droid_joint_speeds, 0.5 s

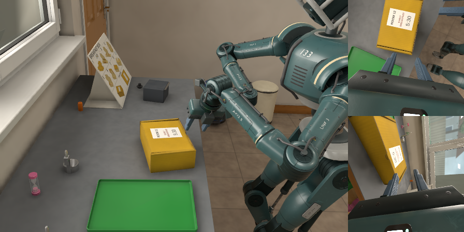R joints 71 32 -115 128 -22 -89 15, 443 -53 148, 95 21 -24, 23 6 97, 40. L joints 54 46 -45 111 75 -86 -26, 477 153 193, 24 -40 -88, -96 -23 -16, 51. Torso joints 412. Base. Camera 580 1162 761, -2 -89 -46, -100 0 4

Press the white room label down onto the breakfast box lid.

[0.00, 0.00, 0.00, 0.00, 0.00, 0.00, 0.00, 0.63, -0.01, 0.03, 0.02, 0.02, 0.02, 0.00, -0.01, 0.54, 0.000, 0.000, 0.000, 0.000]
